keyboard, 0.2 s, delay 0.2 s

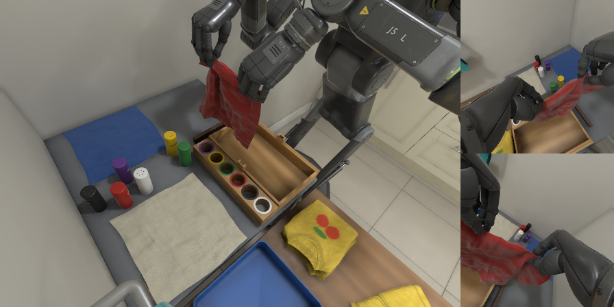R -23 318 543, -9 98 -15, -75 -17 -64, 0, tips 17 40 124, 23 51 126, 8 50 126, -13 47 122, -27 49 109. L 70 316 444, -9 94 34, 80 -14 59, 0, tips 17 -45 122, 22 -57 126, 4 -51 124, -12 -48 122, -28 -50 109. Base. Camera 608, 6 78 62, 100 -8 0

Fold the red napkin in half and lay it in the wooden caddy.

-
